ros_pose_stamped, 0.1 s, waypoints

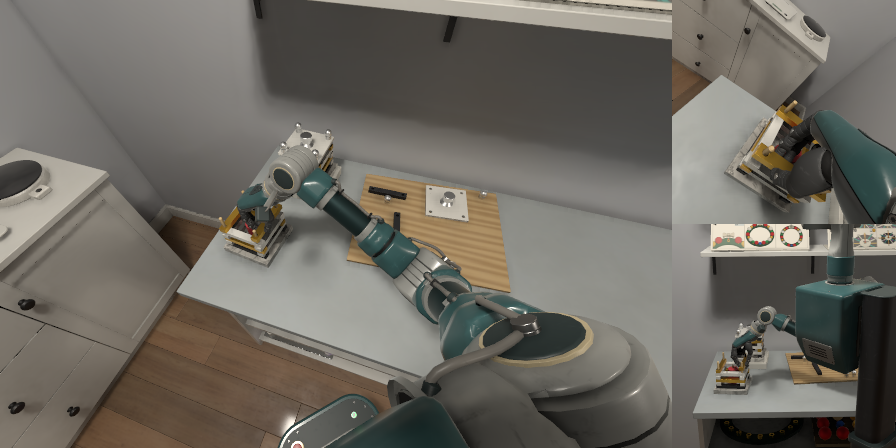R 556 -47 119, -4 3 -100, 71 71 -1, 13, tips 15 32 125, 20 61 126, 5 60 125, -10 40 66, -21 39 60. Base. Head -26 54. Camera 120 -35 673, 53 -26 -81, -44 -90 0
pose: {position: {x: 0.5565, y: -0.0472, z: 0.1194}, orientation: {x: -0.383, y: -0.923, z: -0.006, w: 0.026}}
gripper: {position: 0.0128}
thumb: {thumb_x: 0.0149, thumb_y: 0.0324, thumb_z: 0.1248}
index: {index_x: 0.0205, index_y: 0.0606, index_z: 0.1264}
middle: {middle_x: 0.0045, middle_y: 0.0597, middle_z: 0.1252}
ring: {ring_x: -0.0100, ring_y: 0.0405, ring_z: 0.0664}
little: {little_x: -0.0213, little_y: 0.0393, little_z: 0.0599}
base: {forward: 0.0000, left: 0.0000, turn_left: 0.000}
head: {pan: -0.459, tilt: 0.936}

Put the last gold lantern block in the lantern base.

pose: {position: {x: 0.5566, y: -0.0469, z: 0.1054}, orientation: {x: -0.383, y: -0.923, z: -0.006, w: 0.026}}
gripper: {position: 0.0003}
thumb: {thumb_x: 0.0162, thumb_y: 0.0500, thumb_z: 0.1188}
index: {index_x: 0.0201, index_y: 0.0507, index_z: 0.1232}
middle: {middle_x: 0.0048, middle_y: 0.0526, middle_z: 0.1219}
ring: {ring_x: -0.0102, ring_y: 0.0405, ring_z: 0.0666}
little: {little_x: -0.0210, little_y: 0.0393, little_z: 0.0600}
head: {pan: -0.456, tilt: 0.936}
